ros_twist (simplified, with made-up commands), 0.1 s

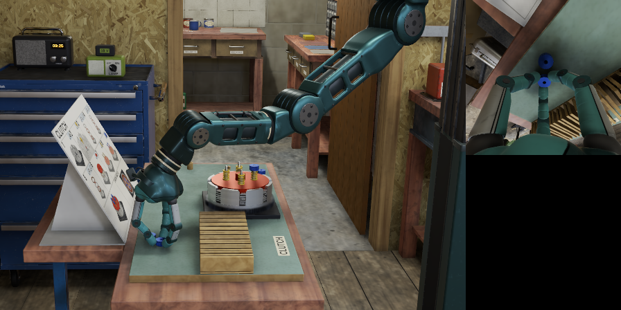R 608 323 32, 0 0 -100, -95 -30 0, 18, tips 0 -15 152, 16 9 151, -16 9 152. Base. Camera 440 1655 597, 1 -96 -27, -100 -2 2

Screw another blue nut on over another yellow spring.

twist: {linear: {x: 0.002, y: 0.004, z: 0.036}, angular: {x: 0.00, y: 0.00, z: 0.00}}
gripper: {position: 0.003}
thumb: {thumb_x: 0.000, thumb_y: 0.000, thumb_z: 0.000}
index: {index_x: 0.000, index_y: 0.000, index_z: 0.000}
middle: {middle_x: 0.000, middle_y: 0.000, middle_z: 0.000}
cmd_vel: {linear: {x: 0.000, y: 0.000}, angular: {z: 0.00}}
